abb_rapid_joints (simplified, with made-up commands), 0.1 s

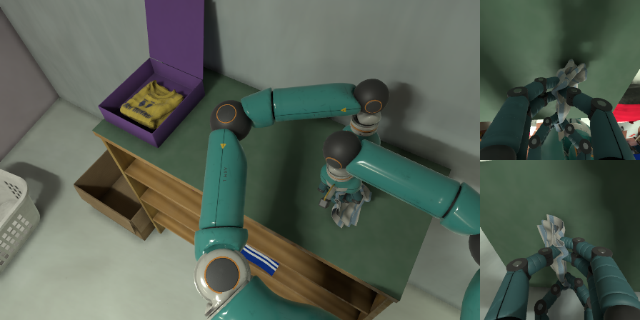R joints 146 19 -79 80 104 -95 -2, 432 144 937, 16 -8 -98, -7 99 -9, 0, tips 0 -6 142, 12 7 144, -12 5 144. L joints 130 67 -77 93 -64 97 -28, 515 156 938, -13 -10 -99, 9 -99 9, 0, tips 0 6 142, 12 -8 145, -12 -7 144. Torso joints 323. Base. Camera -26 42 1758, 41 37 -83, 61 -79 -6
T_ROB_R: MoveAbsJ [145.7,19.4,-79.1,80.5,104.3,-94.8,-2.2], v10, fine, tool0;
T_ROB_R: g_MoveTo 0.0;
T_ROB_R: Set_thumb [0.0,-6.2,141.7];
T_ROB_R: Set_index [11.5,6.8,143.8];
T_ROB_R: Set_middle [-11.5,5.3,144.4];
T_ROB_L: MoveAbsJ [130.0,67.0,-76.9,92.6,-64.2,97.5,-27.9], v10, fine, tool0;
T_ROB_L: g_MoveTo 0.0;
T_ROB_L: Set_thumb [0.0,5.5,142.2];
T_ROB_L: Set_index [11.5,-8.2,144.6];
T_ROB_L: Set_middle [-11.5,-7.4,144.5];
Set_torso [322.8];
Set_base [0.0,0.0,0.0];

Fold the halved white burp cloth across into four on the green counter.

T_ROB_R: MoveAbsJ [146.5,16.0,-81.2,76.9,104.6,-94.9,-2.8], v150, fine, tool0;
T_ROB_R: Set_thumb [0.0,13.5,129.7];
T_ROB_R: Set_index [11.5,-9.9,135.6];
T_ROB_R: Set_middle [-11.5,-12.0,135.3];
T_ROB_L: MoveAbsJ [127.9,69.4,-76.5,93.9,-64.0,95.6,-29.7], v100, fine, tool0;
T_ROB_L: Set_thumb [0.0,-14.9,129.4];
T_ROB_L: Set_index [11.5,9.3,136.2];
T_ROB_L: Set_middle [-11.5,10.2,135.6];
Set_base [0.0,0.1,0.0];
